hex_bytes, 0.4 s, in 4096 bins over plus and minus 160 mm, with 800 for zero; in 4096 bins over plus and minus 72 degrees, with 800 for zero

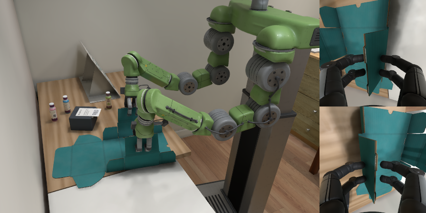R -116 652 1038, 1 94 -35, 26 -34 -90, 30, tips 18 -23 130, 18 23 130, -18 23 131, -18 -23 131. L -63 652 836, -16 94 31, 20 34 -92, 30, tips 18 23 130, 18 -23 131, -18 -23 131, -18 22 130. Base. Camera 773, 1 50 87, 100 -2 0

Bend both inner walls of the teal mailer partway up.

80D50B7AC8007FA7FDC3A800800800800800800800800800800800800815B697868007FA7F3C31800800800800800800800800800800800800800800800
